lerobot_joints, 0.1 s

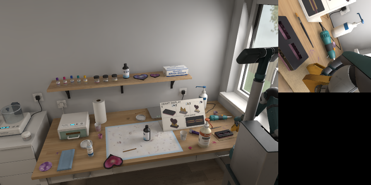R joints -80 40 109 -11 -34, 170 582 89, 36 10 -93, -28 96 0, 11, tips 15 33 124, 21 60 125, 4 60 125. Torso joints 611. Base. Camera -716 -750 1121, 3 89 -45, 100 -4 -2
{"j1.pos": -79.9, "j2.pos": 39.7, "j3.pos": 108.8, "j4.pos": -10.6, "j5.pos": -33.6, "grip.pos": 12, "thumb_x.pos": 15.4, "thumb_y.pos": 33.4, "thumb_z.pos": 124.0, "index_x.pos": 21.3, "index_y.pos": 59.7, "index_z.pos": 125.4, "middle_x.pos": 3.9, "middle_y.pos": 60.0, "middle_z.pos": 125.1, "t1.pos": 610.6, "forward.pos": 0.0, "left.pos": 0.0, "turn_left.pos": 0.0}

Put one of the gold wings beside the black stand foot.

{"j1.pos": -79.9, "j2.pos": 34.9, "j3.pos": 109.2, "j4.pos": -6.2, "j5.pos": -33.5, "grip.pos": 0, "thumb_x.pos": 16.5, "thumb_y.pos": 52.5, "thumb_z.pos": 117.0, "index_x.pos": 20.2, "index_y.pos": 47.8, "index_z.pos": 120.4, "middle_x.pos": 4.7, "middle_y.pos": 52.7, "middle_z.pos": 122.2, "t1.pos": 610.5, "forward.pos": -0.1, "left.pos": 0.0, "turn_left.pos": 0.0}
